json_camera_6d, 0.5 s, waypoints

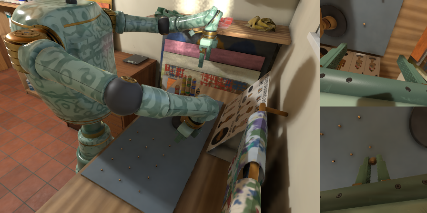R 78 132 752, -33 62 71, 60 -44 67, 14. L 228 -234 941, -4 82 58, 47 -49 73, 110. Base. Camera 617, 4 -82 -58
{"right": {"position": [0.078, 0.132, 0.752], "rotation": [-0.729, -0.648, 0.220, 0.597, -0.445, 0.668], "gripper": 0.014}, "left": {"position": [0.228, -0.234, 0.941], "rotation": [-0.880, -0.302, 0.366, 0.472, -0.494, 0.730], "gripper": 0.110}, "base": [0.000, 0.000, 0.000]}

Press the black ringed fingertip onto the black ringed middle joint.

{"right": {"position": [0.080, 0.172, 0.772], "rotation": [-0.700, -0.684, 0.207, 0.617, -0.433, 0.657], "gripper": 0.001}, "left": {"position": [0.228, -0.234, 0.942], "rotation": [-0.881, -0.302, 0.365, 0.472, -0.493, 0.730], "gripper": 0.110}, "base": [0.000, 0.000, 0.000]}
